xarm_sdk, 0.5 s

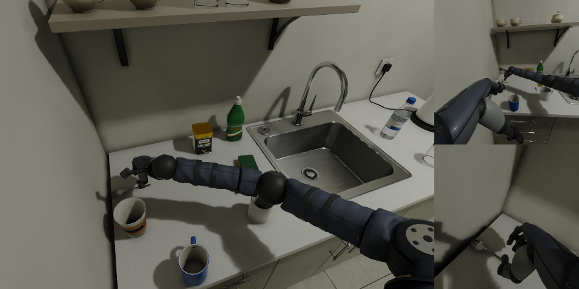R 813 -268 58, 31 16 -94, 78 -60 16, 13, tips 18 27 106, 18 66 108, 7 44 74, -10 40 66, -21 40 59. L 312 102 338, -5 -63 -77, -89 38 -25, 96, tips 15 12 123, 21 -106 124, 4 -106 125, -13 -107 122, -28 -104 102. Camera 363 110 731, 28 -68 -68, -91 -41 4
right.set_servo_cartesian([813.3, -268.1, 57.8, 170.3, -18.0, 55.7])
right.set_gripper_position(112)
right.move_thumb(17.5, 27.4, 106.2)
right.move_index(17.6, 66.5, 107.9)
right.move_middle(6.5, 43.6, 73.8)
right.move_ring(-10.0, 40.1, 66.1)
right.move_little(-21.0, 39.5, 59.2)
left.set_servo_cartesian([311.8, 102.0, 337.9, -162.0, -35.8, -124.0])
left.set_gripper_position(850)
left.move_thumb(15.0, 12.0, 123.1)
left.move_index(21.1, -105.6, 124.2)
left.move_middle(3.9, -106.2, 125.3)
left.move_ring(-12.6, -106.9, 121.5)
left.move_little(-28.2, -104.4, 102.2)

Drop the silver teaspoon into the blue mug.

right.set_servo_cartesian([831.5, -256.2, 34.8, 170.3, -18.0, 55.7])
right.set_gripper_position(115)
right.move_middle(6.5, 43.6, 73.9)
right.move_ring(-10.0, 40.0, 66.1)
right.move_little(-20.7, 39.6, 59.3)
left.set_servo_cartesian([311.8, 101.8, 337.7, -162.0, -35.8, -124.0])
